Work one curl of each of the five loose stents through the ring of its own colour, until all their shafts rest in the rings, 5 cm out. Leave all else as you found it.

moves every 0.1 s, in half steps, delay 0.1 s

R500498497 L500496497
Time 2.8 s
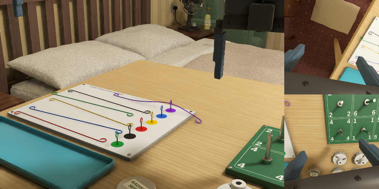C521 R546546384500600500591500458110e627508288 L411533478500600500591500458110e316496395

R488498504500490500500
R468498518500476500500
R442502536498454501500
R420510550498436501500
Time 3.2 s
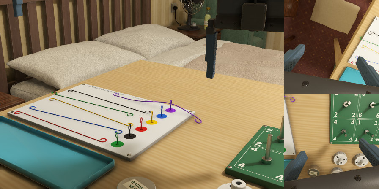C521 R542546386500600499595500469110e626508292 L411532478500600500591500458110e316496395

R408518558498426501500e445512607
R402524560497422500500e439512610
R408530558499422498500e437518604
R409538556499422498500e434528600
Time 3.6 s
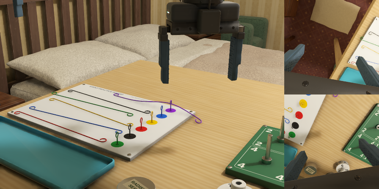C521 R523550398501600497598500520110e616509311 L411533478500600500591500458110e317496395

R409544556497422500500e430534599
R412548557499422498500e428534593 L502496496
R425546547500430500500
R443538535500446500500
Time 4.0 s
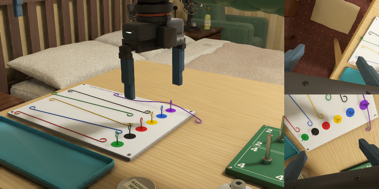C521 R505560410503600496573500569110e602514330 L411533478500600500591500458110e316496395

R466524519500466500500
R487508506 L502494496
hold
hold
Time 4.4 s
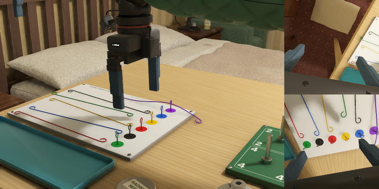C521 R499565414504600497557500582110e596518337 L411533478500600500591500458110e317496395

R502498499
hold
hold
R502496496 L500496497
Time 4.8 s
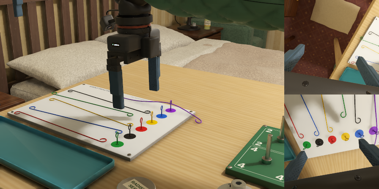C521 R499565414504600497557500582110e595518338 L411533478500600500591500458110e317496395

R502494496
hold
hold
hold
R495506509500500500460
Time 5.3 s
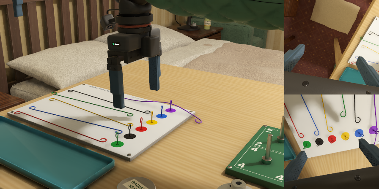C521 R499564414504600497557500582110e596518337 L411532478500600500591500458110e317496395

R486514524501502502460
R473524539502508503460
R467530549507512505500
R470528546507512505460
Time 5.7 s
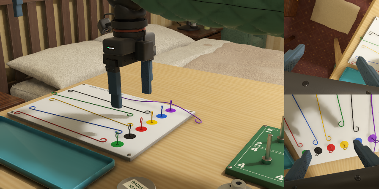C521 R495568420503600497560500580078e592520341 L411533478500600500591500458110e316496395

R479520535504508505460e473516524
R488508517502504503460e481512518
R495500504503502500479e491506507
Re494506505 L502496496
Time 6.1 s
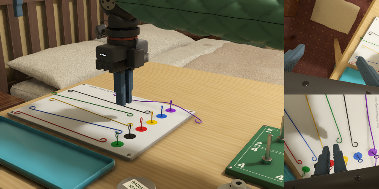C521 R491572427500600500564500577007e588523345 L411532478500600500591500458110e316495395

hold
hold
hold
R500496497498498501500
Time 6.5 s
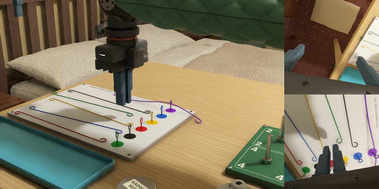C521 R491573427500600500564500577007e588522345 L411533478500600500591500458110e317496395

R499496498
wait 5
R500496497
R499494496
hold
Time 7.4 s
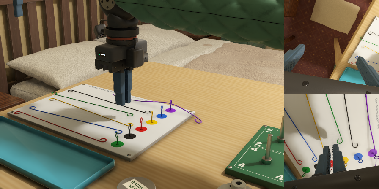C521 R491572427500600499564500577007e587523345 L411533478500600500591500458110e317496395

R500496497
hold
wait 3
R500498500503500500500
hold
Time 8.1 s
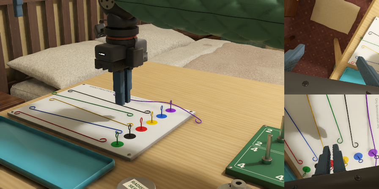C521 R491572427500600500564500577007e587522345 L411533478500600500591500458110e317496395

hold
R500498497
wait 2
R481496502500498500500
R461496505
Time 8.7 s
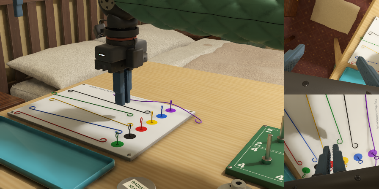C521 R490572427500600501564500577007e587523345 L411533478500600500591500458110e317496395

R442500510
R440504511
R453516509 L500496497
R475528504
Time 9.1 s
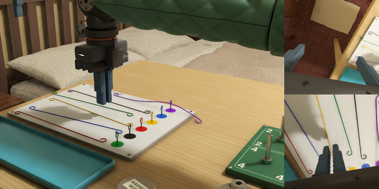C521 R479573430500600500563500578007e580523351 L411533478500600500591500458110e317496395

R490532500e486522511
R499524498500500500500e491518507
R500516497e492516506 L502496496
R500514497e491516505
